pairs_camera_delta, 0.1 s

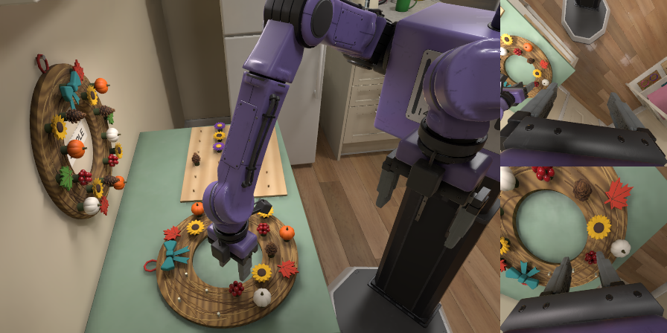R -34 221 741, 2 76 65, 78 39 -48, 47. L 242 71 485, 5 76 64, 67 45 -59, 94. Base. Camera 738, -5 -77 -64

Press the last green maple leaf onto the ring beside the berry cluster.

R: position x=-4 y=-50 z=+42 rotation rx=-0.1 ry=-5.0 rz=-4.8 grip=+11 | L: position x=+0 y=-1 z=+1 rotation rx=-0.1 ry=+0.0 rz=+0.0 | base forward=+0 left=+0 turn_left=+0.0
